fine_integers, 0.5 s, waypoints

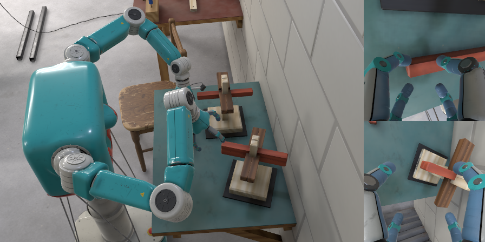R 467 -182 309, 40 10 -91, 59 -78 18, 105, tips 0 -59 123, 59 0 124, 0 59 123, -59 0 123. L 445 193 43, -5 -35 -94, 61 -75 25, 52, tips 0 32 124, 33 0 123, 0 -34 123, -34 0 123. Base. Camera 304 -964 1252, 7 67 -74, 98 -19 -8
46739,-18181,30893,28482,10166,6541,10485,0,-5924,12342,5917,0,12351,0,5901,12343,-5925,0,12313,44494,19315,4274,26637,8920,-2279,5244,0,3197,12350,3335,0,12311,0,-3387,12318,-3363,0,12303,0,0,0

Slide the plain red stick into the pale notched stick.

46721,-18172,30901,28458,10178,6499,10527,0,-5853,12324,5885,0,12326,0,5870,12320,-5905,0,12301,44344,18364,2018,26632,8922,-2249,3364,0,2063,12350,2432,0,12310,0,-2483,12316,-2459,0,12302,-2,0,0
